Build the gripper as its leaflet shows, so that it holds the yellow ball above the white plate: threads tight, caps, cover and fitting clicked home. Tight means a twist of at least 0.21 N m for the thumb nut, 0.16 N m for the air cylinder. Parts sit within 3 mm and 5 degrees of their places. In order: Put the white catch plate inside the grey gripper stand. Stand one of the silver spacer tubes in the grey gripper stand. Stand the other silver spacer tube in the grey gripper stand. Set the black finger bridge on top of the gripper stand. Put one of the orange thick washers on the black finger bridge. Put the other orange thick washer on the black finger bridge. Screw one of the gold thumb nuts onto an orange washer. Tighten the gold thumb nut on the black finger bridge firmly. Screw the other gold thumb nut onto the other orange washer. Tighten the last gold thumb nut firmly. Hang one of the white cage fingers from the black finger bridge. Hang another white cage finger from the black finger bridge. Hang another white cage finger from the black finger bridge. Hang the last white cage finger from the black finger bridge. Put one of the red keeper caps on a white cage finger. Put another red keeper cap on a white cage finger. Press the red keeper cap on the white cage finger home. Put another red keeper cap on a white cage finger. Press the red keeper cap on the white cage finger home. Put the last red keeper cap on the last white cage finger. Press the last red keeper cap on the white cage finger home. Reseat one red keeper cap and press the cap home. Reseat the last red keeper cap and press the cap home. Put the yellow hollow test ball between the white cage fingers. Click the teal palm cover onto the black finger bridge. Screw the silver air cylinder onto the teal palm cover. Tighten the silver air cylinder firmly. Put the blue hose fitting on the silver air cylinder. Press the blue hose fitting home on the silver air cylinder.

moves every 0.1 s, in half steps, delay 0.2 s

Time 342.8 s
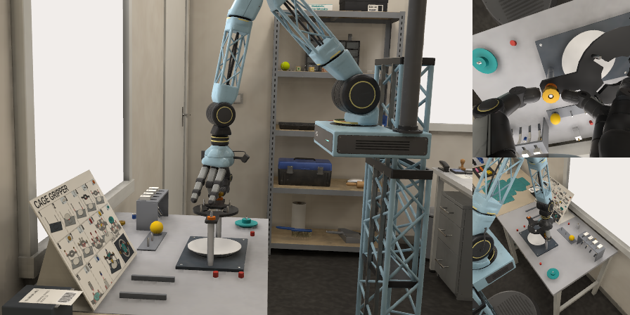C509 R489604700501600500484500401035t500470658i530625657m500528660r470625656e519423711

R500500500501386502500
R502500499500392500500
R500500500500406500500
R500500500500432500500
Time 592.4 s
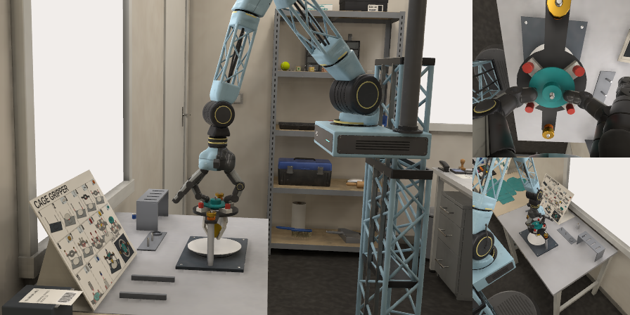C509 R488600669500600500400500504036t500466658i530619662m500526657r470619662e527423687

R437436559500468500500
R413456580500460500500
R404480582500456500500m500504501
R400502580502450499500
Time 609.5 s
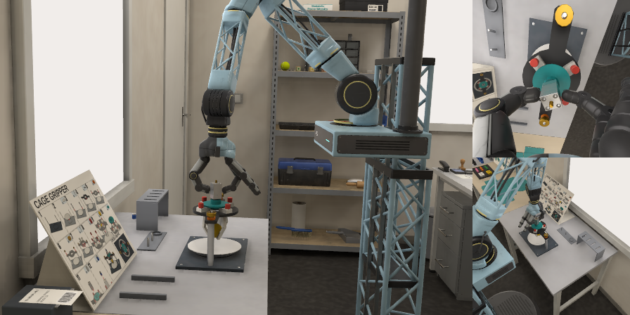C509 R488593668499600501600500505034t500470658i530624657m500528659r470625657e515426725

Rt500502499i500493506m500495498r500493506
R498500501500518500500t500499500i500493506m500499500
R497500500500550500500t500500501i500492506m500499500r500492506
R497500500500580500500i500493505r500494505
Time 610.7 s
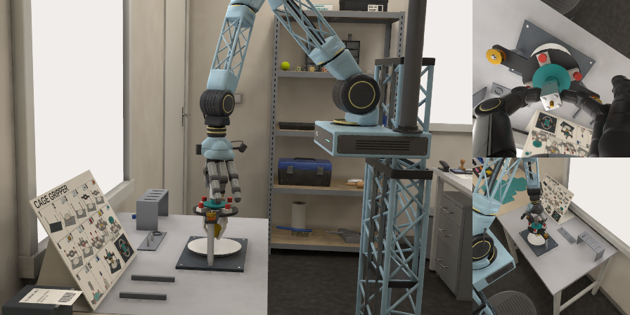C509 R487593669500600500515500401030t500472658i530617663m500526660r470616665e524420705

R502500503500616500500r500505496
R501500502500616500500m500499500r500505496
R501500502499616498500
R501498502499616498500
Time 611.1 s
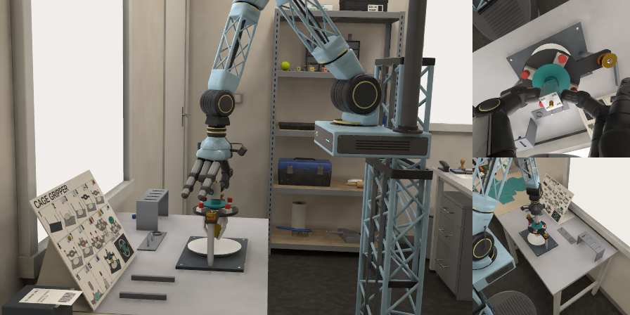C509 R488593669501600500433500426032t500471658i530625657m500527660r470622659e529418694

R503498500500616500500
R503500500500616500500m500498500
R504500499500616500500
R503500500500618500500
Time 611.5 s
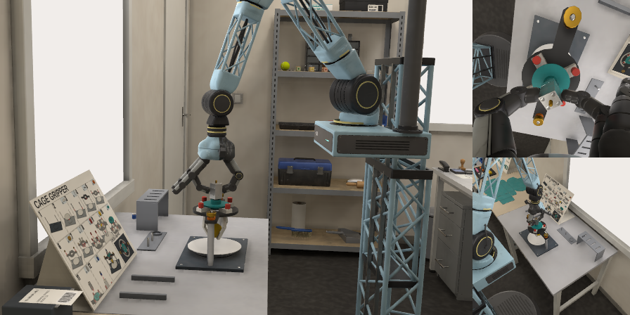C509 R488593669501600499400501504033t500471658i530625657m500528660r470623658e533418685

R502500499500618500500
R500500497500616500500m500498499
R500500497500612500500
R500500497500610500500
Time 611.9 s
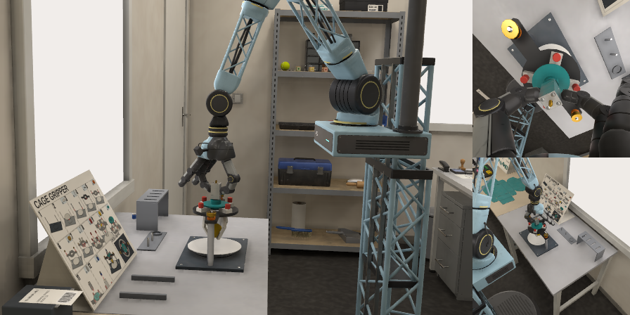C509 R488593669500600499440501580033t500471658i530625657m500527661r470623658e539419675

R500500497500608500500t500501500m500498499
R499500498500608500500m500497499
R499500498500604500500
R499500498502602499500t500501499
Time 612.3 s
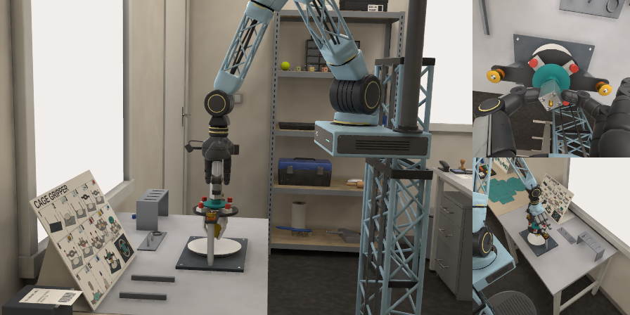C509 R489593668500600499518501598033t500471658i530625657m500527660r470623658e544422664

R499500498502600499500
R497500500500598500500e532528440
R497500500501596502500
R498500501500590500500t500501500
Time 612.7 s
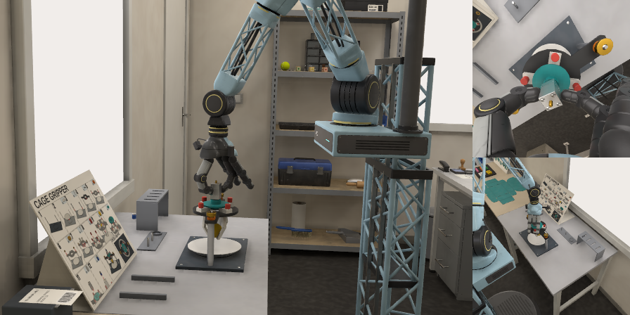C509 R488593668500600500581500558032t500471658i530625657m500527660r470623658e550427651

R500500500500574500500
R498500501500540500500
R498500501500512500500
hold
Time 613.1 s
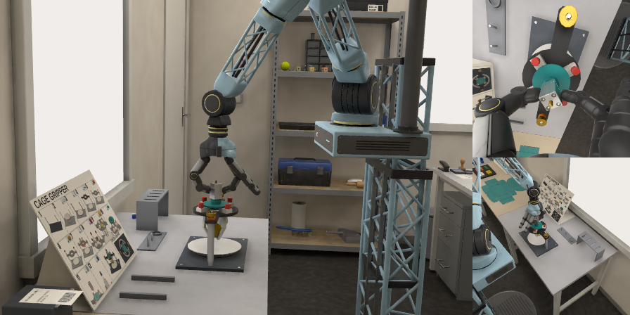C509 R488593668499600500600501502032t500471658i530625657m500527660r470623658e555431643

hold
R500500500502464499500t500498500m500499499
R501500502502430499500t500493500m500504498
R501500502500412500500m500505499
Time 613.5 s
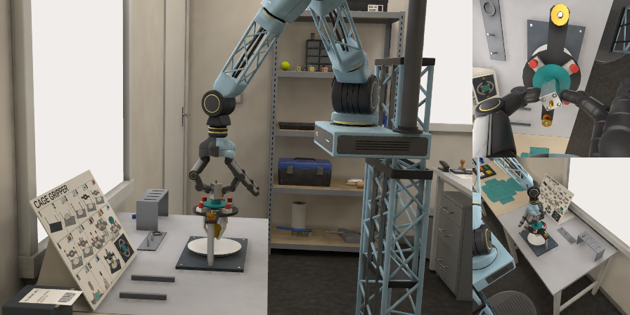C509 R488593668500600500600500503032t500472658i530625657m500527660r470623658e554431644

R503498500500406500500m500505500
R503498500500402500500t500498500m500503501
R501500502500398500500
R500500503500396500500
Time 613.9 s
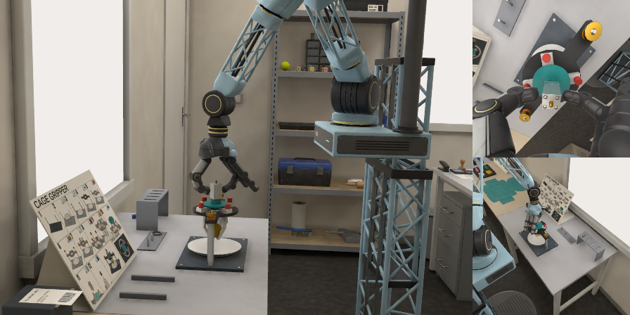C509 R488593668499600501577500564042t500465658i530625657m500531659r470623658e549425655

R500500503500396500500
R501500502500394500500
R500498503500392500500
R500498503500390500500
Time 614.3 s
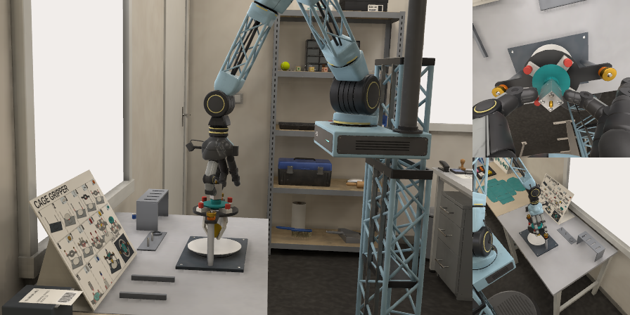C509 R488593668499600500510500600044t500465658i530625657m500532660r470623658e543421666

R500500503500388500500
R500500503500384500500
R498500501500384500500
R498500501500384500500
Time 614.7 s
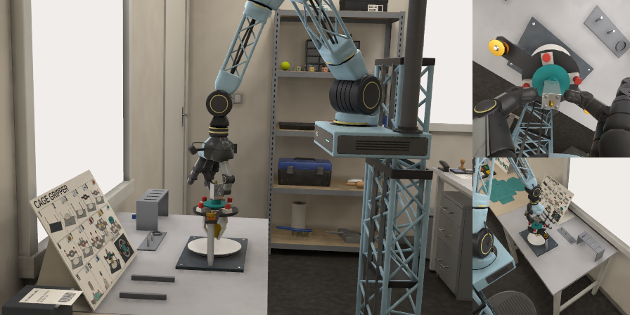C509 R488593669499600500432500574044t500465658i530625657m500532660r470623658e538419677

R498500501502384499500
R498498501502384499500
R499498498499384498500
R497500500499384498500
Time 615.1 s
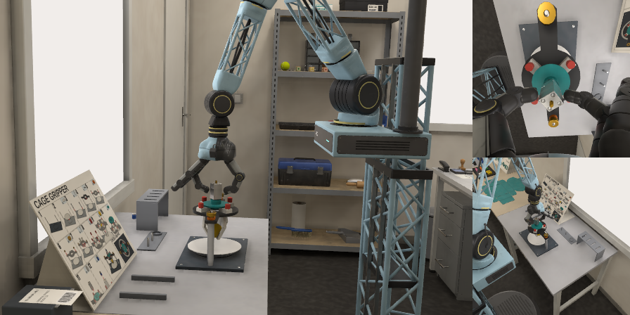C509 R488594669500600500400500495044t500465658i530625657m500532660r470623658e533418687

R498502501500384500500
R500500500500384500500
R502500499500382500500
R500500500500382500500
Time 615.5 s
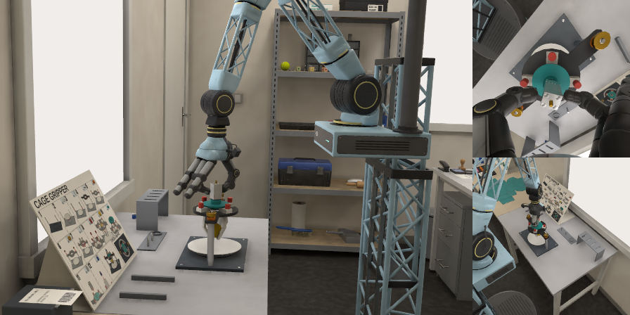C509 R488594669501600500440500420044t500465658i530625657m500532660r470623658e528419698

R499502498500384500500e478508540
R500500497500386500500
R502500499500386500500
R500500500500388500500
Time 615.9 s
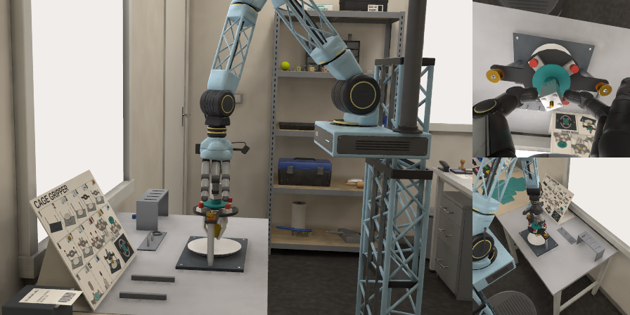C509 R488593668500600500524500403044t500465658i530625657m500532660r470623658e523421707

R500500500500390500500
R502502499500394500500
R503500500500402500500
R503500500500412500500
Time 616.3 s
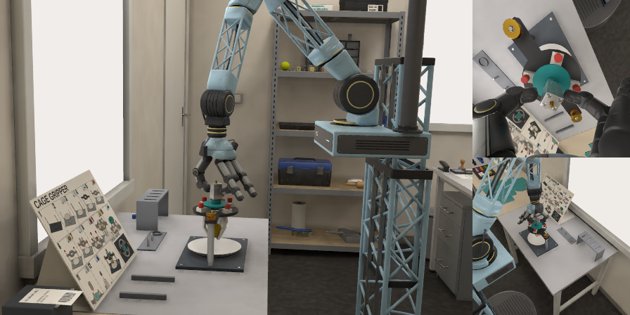C509 R488593668500600501588500453044t500465658i530625657m500532660r470623658e518424718

R502500499500442500500
R502500499500476500500
hold
R500500500
